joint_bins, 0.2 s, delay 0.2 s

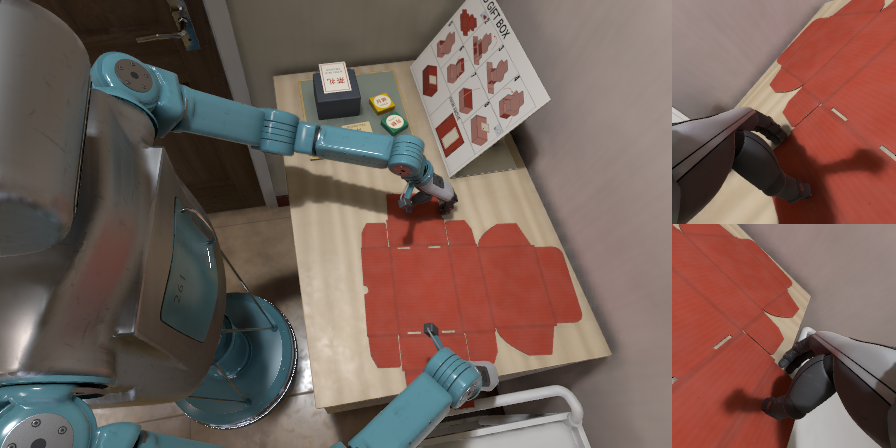R joints 62 22 -67 61 39 -60 43, 621 -180 839, -13 0 -99, 99 -3 -13, 52, tips 15 13 124, 21 80 125, 4 81 126. L joints 48 17 -33 63 24 -65 19, 623 218 839, -10 0 -99, -99 3 10, 73, tips 15 -3 125, 21 -91 125, 4 -91 125. Torso joints 346. Base. Camera 355 -241 1704, 4 45 -89, 100 -7 1

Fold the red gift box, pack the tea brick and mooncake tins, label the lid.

125 135 128 141 129 128 125 136 128 128 128 127 129 128 128 128 128 113 134 130 156 120 115 144 194 128 128 128 128 128 128 128 128 128 128 128 128 128
